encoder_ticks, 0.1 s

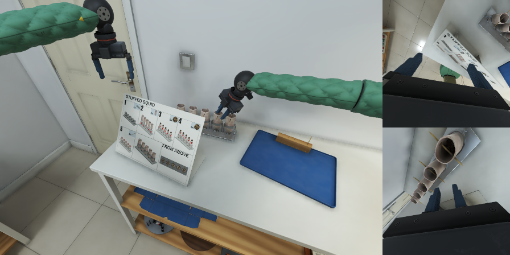R joints 90 46 -97 103 87 -59 -66, 837 -147 164, 24 33 -91, -80 -47 -38, 30. L joints 106 51 -93 97 -79 97 -133, 805 299 375, 0 0 -100, 0 -100 0, 110. Torso joints 730. Base. Camera 151 0 640, 77 0 -63, 0 -100 0
3077,2576,947,3217,3040,1372,1302,30,3250,2624,989,3156,1145,3155,537,110,730,0,0,2048

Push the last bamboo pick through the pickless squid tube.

3061,2628,954,3258,2994,1430,1400,30,3250,2623,989,3155,1145,3155,537,110,730,0,0,2048
